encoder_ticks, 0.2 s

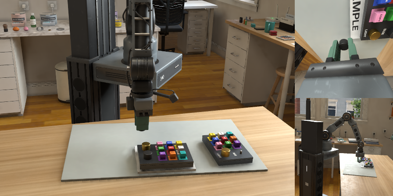R joints 64 39 117 -1 24 -97, 235 -355 883, 0 0 -100, 56 -83 0, 24. Torso joints 572. Base. Camera 664 -1268 1392, -38 84 -38, 91 41 1
2771,2492,3375,2040,2325,941,24,572,0,0,2048

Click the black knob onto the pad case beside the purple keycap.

2690,2504,3326,2046,2363,1017,0,572,0,0,2048
